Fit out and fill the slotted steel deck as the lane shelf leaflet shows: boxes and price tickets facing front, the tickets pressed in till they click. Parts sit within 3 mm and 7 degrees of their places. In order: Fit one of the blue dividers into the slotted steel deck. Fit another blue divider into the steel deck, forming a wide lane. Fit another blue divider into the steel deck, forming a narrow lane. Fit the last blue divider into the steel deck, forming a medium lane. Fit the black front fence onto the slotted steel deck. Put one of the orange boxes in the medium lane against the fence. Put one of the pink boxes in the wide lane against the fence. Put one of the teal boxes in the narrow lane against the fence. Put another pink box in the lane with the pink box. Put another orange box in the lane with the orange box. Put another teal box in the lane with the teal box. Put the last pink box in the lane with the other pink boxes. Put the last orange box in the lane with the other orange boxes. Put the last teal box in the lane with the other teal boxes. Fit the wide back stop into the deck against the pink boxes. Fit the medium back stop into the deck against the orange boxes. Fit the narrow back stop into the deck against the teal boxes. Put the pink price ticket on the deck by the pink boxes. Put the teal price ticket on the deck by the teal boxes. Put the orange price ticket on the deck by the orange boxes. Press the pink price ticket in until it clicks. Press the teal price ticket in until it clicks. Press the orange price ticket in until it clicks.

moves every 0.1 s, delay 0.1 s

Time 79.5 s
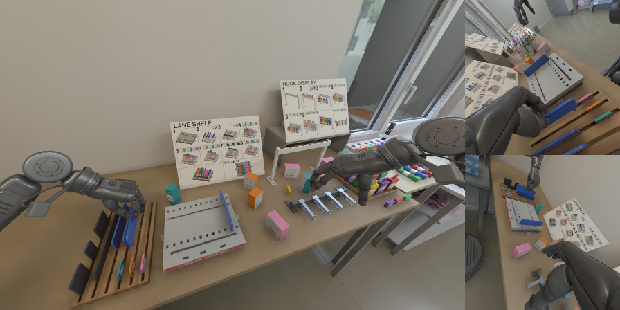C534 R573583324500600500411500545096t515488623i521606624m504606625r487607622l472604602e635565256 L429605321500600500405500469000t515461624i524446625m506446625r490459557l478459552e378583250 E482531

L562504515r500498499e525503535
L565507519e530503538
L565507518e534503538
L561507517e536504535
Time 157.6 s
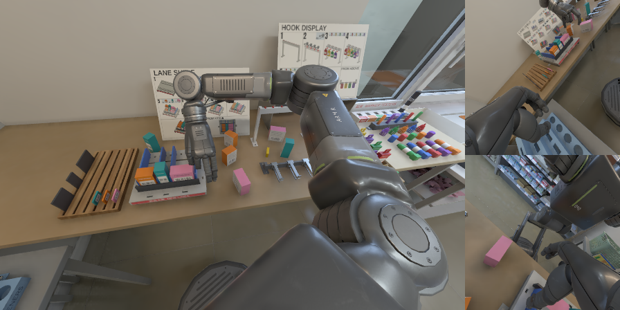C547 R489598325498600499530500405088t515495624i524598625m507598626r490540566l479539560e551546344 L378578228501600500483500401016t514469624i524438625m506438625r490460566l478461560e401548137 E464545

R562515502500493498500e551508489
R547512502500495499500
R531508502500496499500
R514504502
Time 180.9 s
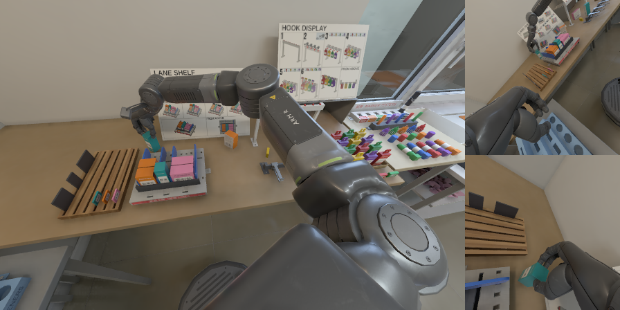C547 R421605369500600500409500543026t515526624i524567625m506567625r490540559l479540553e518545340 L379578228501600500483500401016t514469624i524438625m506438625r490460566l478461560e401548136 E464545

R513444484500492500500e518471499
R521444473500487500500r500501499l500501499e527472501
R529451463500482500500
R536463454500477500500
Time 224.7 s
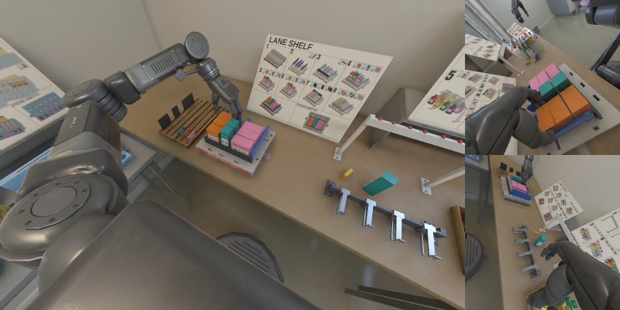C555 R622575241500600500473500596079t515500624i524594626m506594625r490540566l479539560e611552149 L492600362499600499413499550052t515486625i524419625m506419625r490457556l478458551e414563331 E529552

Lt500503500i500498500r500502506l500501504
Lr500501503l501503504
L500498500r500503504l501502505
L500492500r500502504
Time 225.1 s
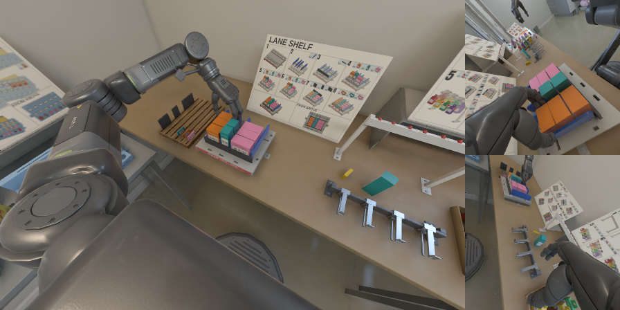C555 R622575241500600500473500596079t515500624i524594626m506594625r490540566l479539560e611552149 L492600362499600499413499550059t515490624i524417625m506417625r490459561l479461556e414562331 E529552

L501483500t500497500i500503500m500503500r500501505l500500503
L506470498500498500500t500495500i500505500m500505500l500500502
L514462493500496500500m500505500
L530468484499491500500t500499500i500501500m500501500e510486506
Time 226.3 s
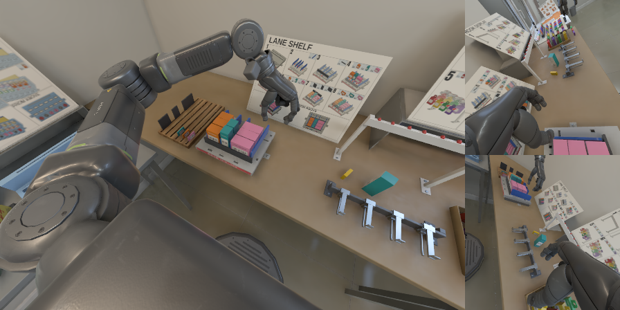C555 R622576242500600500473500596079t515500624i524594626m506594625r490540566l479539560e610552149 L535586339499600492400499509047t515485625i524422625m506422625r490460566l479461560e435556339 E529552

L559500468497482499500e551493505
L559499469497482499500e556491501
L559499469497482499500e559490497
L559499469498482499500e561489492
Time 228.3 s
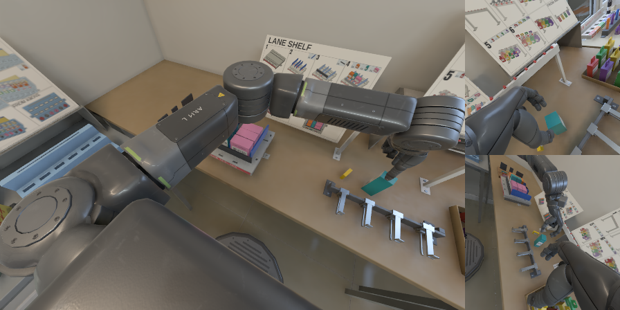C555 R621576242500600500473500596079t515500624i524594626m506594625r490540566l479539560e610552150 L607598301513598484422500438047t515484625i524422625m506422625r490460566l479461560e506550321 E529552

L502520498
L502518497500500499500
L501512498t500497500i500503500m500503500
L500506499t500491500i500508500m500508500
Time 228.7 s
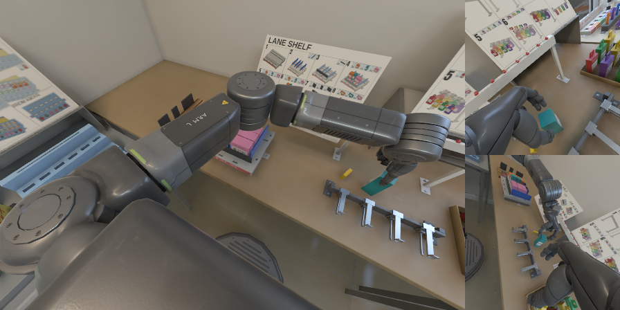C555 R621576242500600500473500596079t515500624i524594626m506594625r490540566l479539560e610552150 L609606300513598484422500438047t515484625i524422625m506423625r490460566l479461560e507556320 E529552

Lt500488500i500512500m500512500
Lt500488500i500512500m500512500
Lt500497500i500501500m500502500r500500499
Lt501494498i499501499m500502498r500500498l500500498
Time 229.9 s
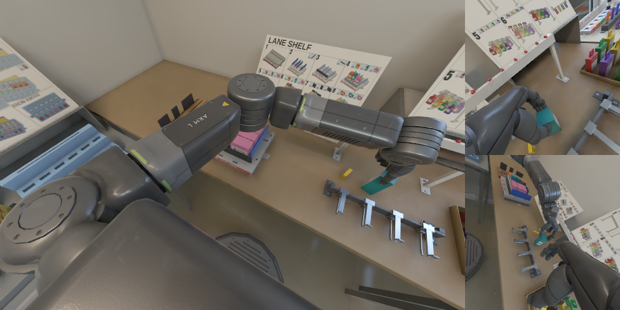C555 R621576242500600500473500596079t515500624i524594626m506594625r490540566l479539560e610552150 L608605300513598484422500438026t515474624i523432625m507432625r490460559l479460554e507555320 E529552

L493470504500502500500r500499498l500499498e496482504
L483458509500505500500e485476512
L471452516500509500500e473475520
L458453523500513500500r499499499l500499499
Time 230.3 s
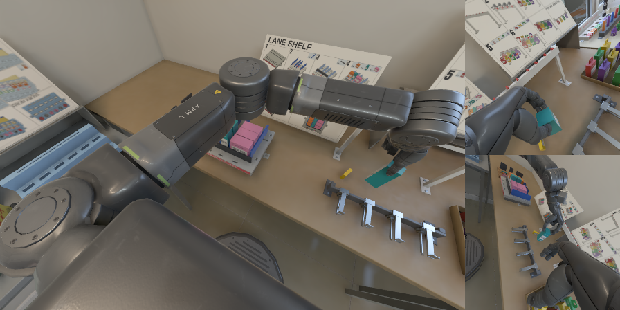C555 R621576242499600500473499596079t515500624i524594626m506594625r490540566l479539560e610552150 L604593302513598483419500441026t515473624i523432625m507432625r490459557l479459552e504550323 E529552

L449462528500517500500
L444470531500519500500
L441476532500520501500r500499499
L439482533499520501500e441504520
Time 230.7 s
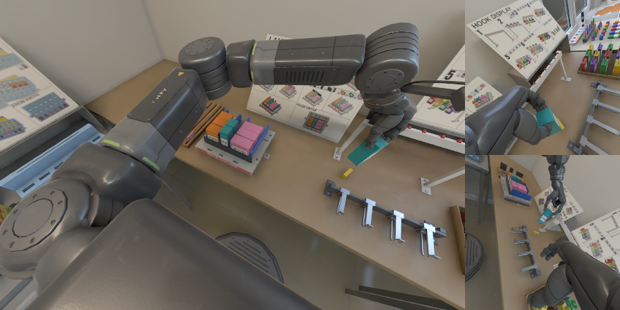C555 R621575242500600500473499596079t515500624i524594626m506594625r490540566l479539560e610552149 L585578313509598482408501461026t515473624i523432625m507432625r490458557l478458551e485545334 E529552

L439485533499520501500
L438488534499520500500
L438491533500521500500
L438494534500521500500
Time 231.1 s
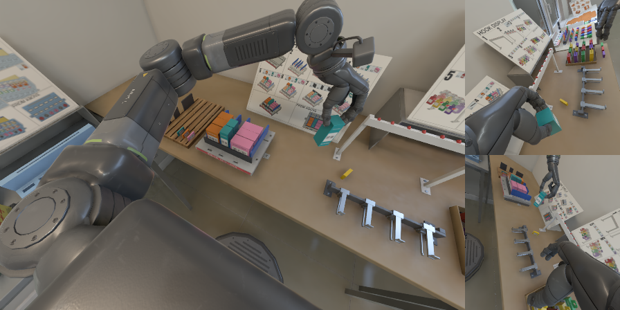C555 R622576242500600500473499596079t515500624i524594626m506594625r490540566l479539560e610552149 L558572327503598480401501490026t515473624i523432625m507432625r490458556l478458551e458549341 E529552

L438495534500521501500e456509500
L437496534499521501500
L437497534499521501500
L437499535499521501500
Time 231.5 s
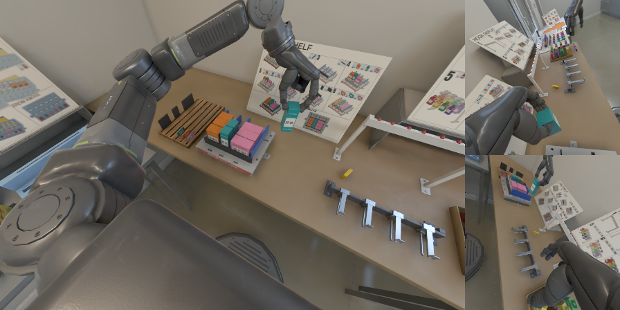C555 R622576242500600500473499596079t515500624i524594626m506594625r490540566l479539560e610552149 L537571338498598480401501514026t515473624i523432625m507432625r490458556l478458551e445552341 E529552

L438499534500520501500
L440500532500520500500e479501496
L445500529499518500500e485499497
L458500523499514501500e492499498
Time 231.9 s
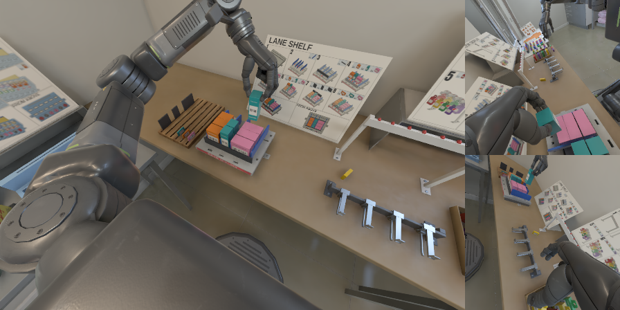C555 R622576241500600500473500596079t515500624i524594626m506594625r490540566l479539560e610552149 L513571351493598481409501540026t515473624i523432625m507432625r490458556l478458551e435554339 E529552

L473500515500509501500e496498499
L487501507500505501500
L495500503
hold
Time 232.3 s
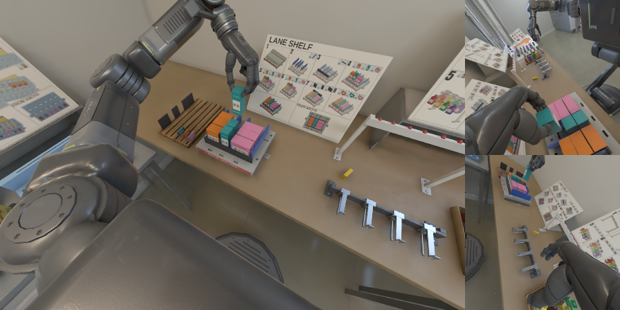C555 R622575241500600500473500596079t515500624i524594626m506594625r490540566l479539560e610552149 L503571356490598482414501550026t515473624i523432625m507432625r490458556l478458551e432553339 E529552

hold
L499500500
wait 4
L498505500498500500500
L497512501497500501500
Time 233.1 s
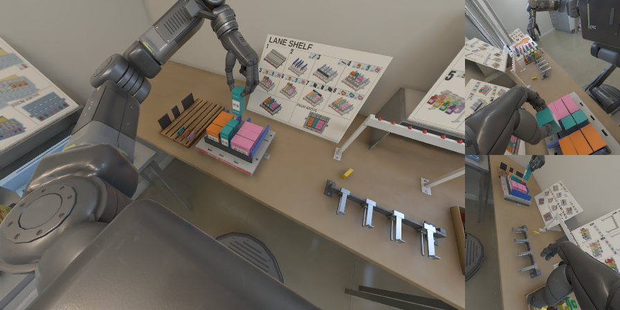C555 R622575241500600500473500596079t515500624i524594626m506594625r490540566l479539560e610552149 L503571356490598482414500550026t515473624i523432625m507432625r490458556l478458551e432553339 E529552

L497522501497500501500
L499528501
L499528500
L499523500
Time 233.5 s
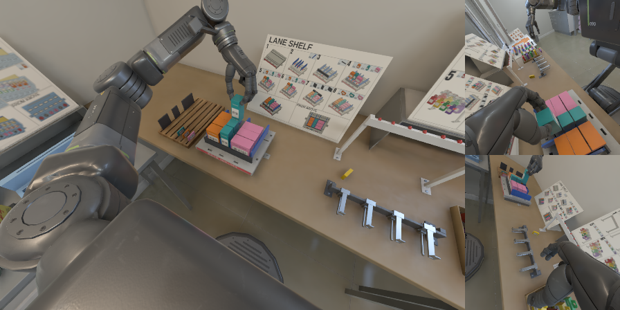C555 R622575241500600500473500596079t515500624i524594626m506594625r490540566l479539560e610552149 L503580356489597479414501550026t515473624i523432625m507432625r490458556l478458551e431557338 E529552

L499517500
L499512500
L499506500
hold
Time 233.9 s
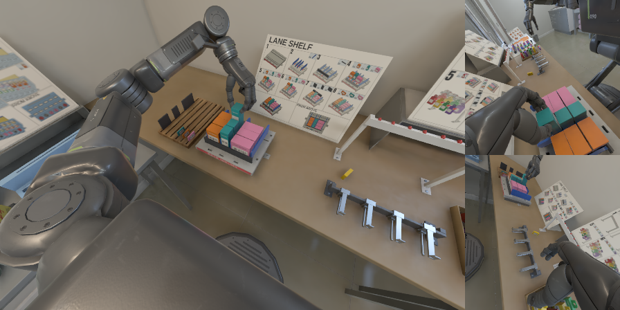C555 R622575241500600500473500596079t515500624i524594626m506594625r490540566l479539560e610552149 L503586356489597479414501550026t515473624i523432625m507432625r490458556l478458551e430561338 E529552

L500500500
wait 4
L500498500
hold
hold
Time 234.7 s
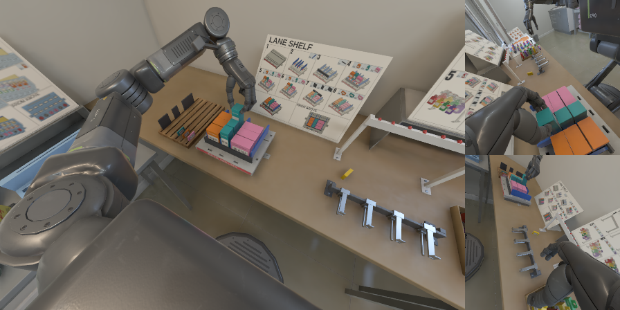C555 R622575241500600500473500596079t515500624i524594626m506594625r490540566l479539560e610552149 L503587356489597479414501550026t515473624i523432625m507432625r490458556l478458551e430561338 E529552

hold
L499505501500501499500
L499512500
L498518499
L497520498
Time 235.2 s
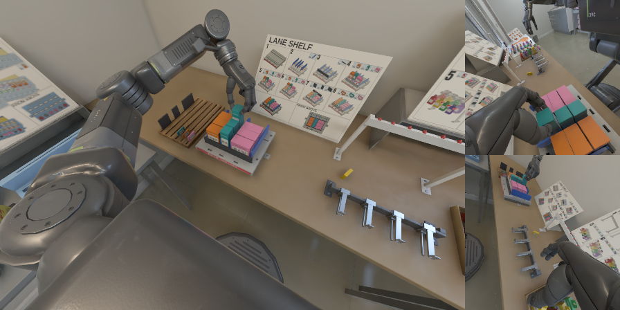C555 R622575241500600500473500596079t515500624i524594626m506594625r490540566l479539560e610552149 L503589356490597479414502551026t515473624i523432625m507432625r490458556l478458551e430562338 E529552

L498517499
L499513499t501491498i500505499m499505499e497502499
Lt500497500i500502500m500502500
Lt500501500i500499500m500499500
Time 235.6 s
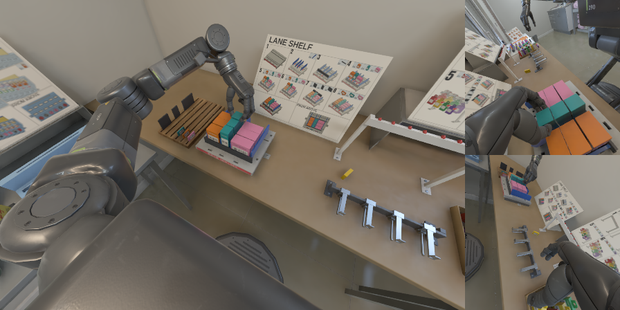C555 R622575241500600500473500596079t515500624i524594626m506594625r490540566l479539560e611552149 L502595356490597479414502551026t515474624i523432625m506432625r490458556l478458551e429565337 E529552

Lt500501500i500499500
Lt500501500i500498500m500498500
Lt500502500i500497500m500497500
Lt500505500i500496500m500496500r500501501l500501501
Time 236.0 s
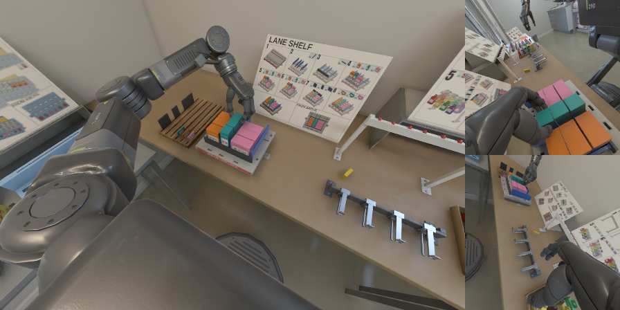C555 R622575241500600500473500596079t515500624i524594626m506594625r490540566l479539560e610552149 L502596356489597479414502551030t515476624i524431626m506430625r490458556l478458551e428564337 E529552

Lt500504500r500503503l500502504
Li500498500r500502506l500501503
Ll501502503
L499498500l501501504
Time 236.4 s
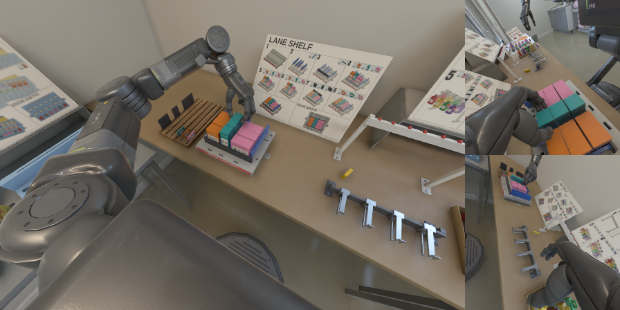C555 R622575241500600500473500596079t515500624i524594626m506594625r490540566l479539560e611552149 L502596356490597479414502551038t515480624i524427626m506427625r490460560l478460554e428564337 E529552

L499490500r500500502l501501504
L499481501r500500502
L500474501r500500502l500500502
L500475500r500500502
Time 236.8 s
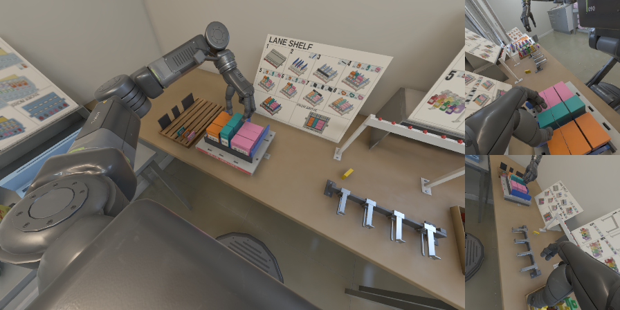C555 R622575241500600500473500596079t515500624i524594626m506594625r490540566l479539560e611552149 L502591356490597479414502551038t515480624i524427626m506427625r490460564l479461558e429562337 E529552

L500483499r500500502
L499493500499500500500
hold
hold
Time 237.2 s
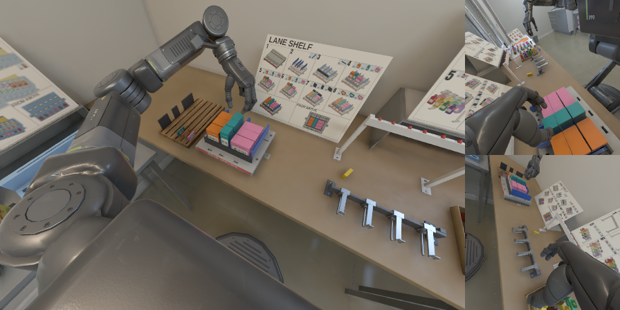C555 R622575241500600500473500596079t515500624i524594626m506594625r490540566l479539560e610552149 L502586356490597478414502551038t515480624i524427626m506427625r490460566l479461559e430561338 E529552

hold
Lt501501500i500498500
Lt500508501i498490501m499509495
Lt500519501i496479501m499525477
Lt500527499i495474499m499527462
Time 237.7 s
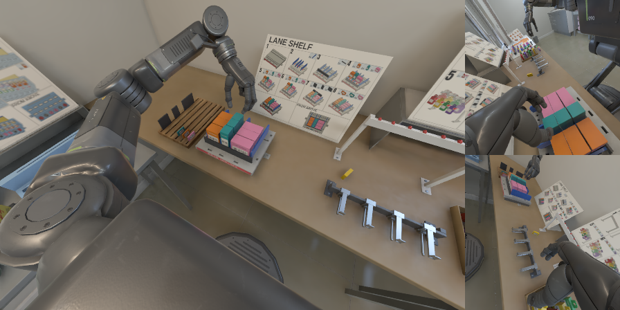C555 R622575241500600500473500596079t515500624i524594626m506594625r490540566l479539560e610552149 L502586356490597478414502551041t515482625i523423626m506428624r490460566l479461559e430561338 E529552

Lt500525498i494480498m499518459
Li495487497m500507475
Li496495498m501502487
Lm501501494
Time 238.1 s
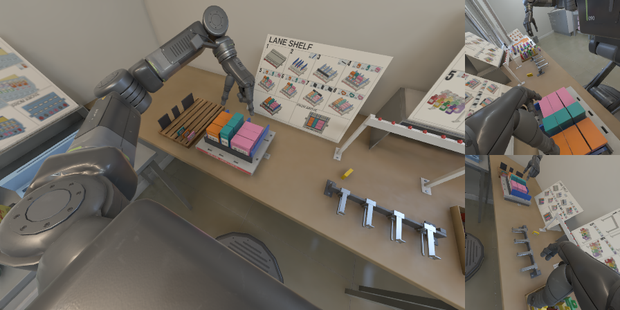C555 R622575241500600500473500596079t515500624i524594626m506594625r490540566l479539560e611552149 L502586356490597478414502551070t515511623i517396625m506456580r490460566l479461559e430561337 E529552

hold
L497500502500498500500t500492501i499505501
L492501507500494500500t500490501
L481504516500487500500t500491501i500505500
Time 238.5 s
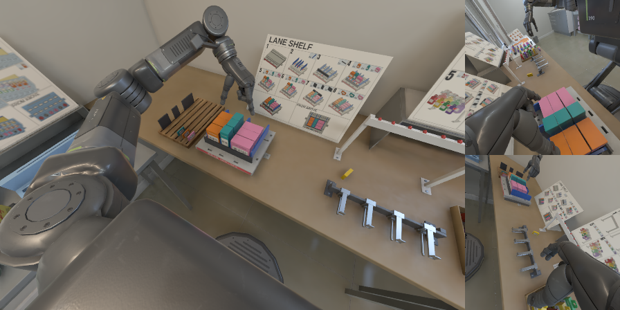C555 R622575241500600500473500596079t515500624i524594626m506594625r490540566l479539560e610552149 L502586356490597478414502551068t515510623i515397625m507457574r490460566l479461559e429561337 E529552

L470507526499478501500i500500499
L459510534498470501500i500498499e463498485
L454512539498466501500
L451513541498464500500i500496498
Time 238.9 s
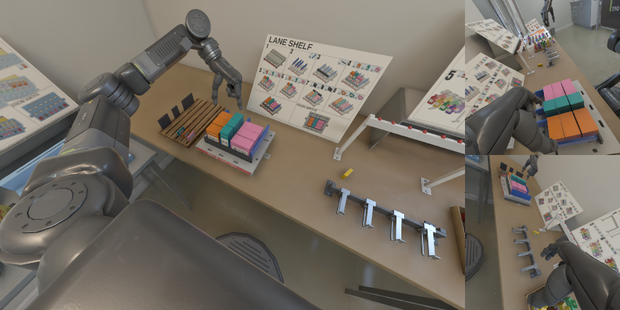C555 R622575241500600500473499596079t515500624i524594626m506594625r490540566l479539560e610552149 L492588365495597475403502526055t515502624i515407627m507457574r490460566l479461559e420561334 E529552

L452513541498464500500i500496498
L451512541498463500500t500499500i500492498
L451512541497463500500t500494501i500497499m500500499r500500499l500500499
L451513541497463500500t500500501i500494498m500499500r500500501l501500500
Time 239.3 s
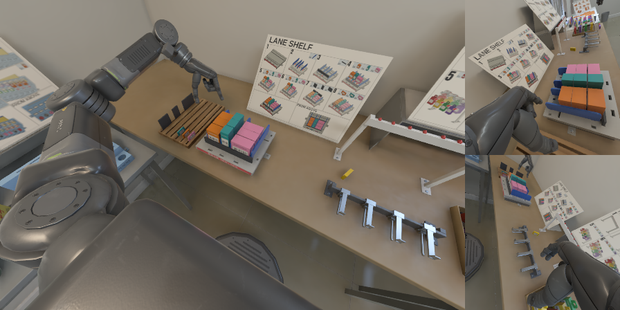C555 R622575241500600500473500596079t515500624i524594626m506594625r490540566l479539560e611552149 L474594381508596472403502476055t515501624i515406627m507457574r490460566l479461559e407561327 E529552

L452513541498463500500t500501500i500499499
L454512539499465499500m500500501r500500501l500500501e486496490
L456511537499467499500e489497490
L464509530499473499500t500501500i500496498e494497496
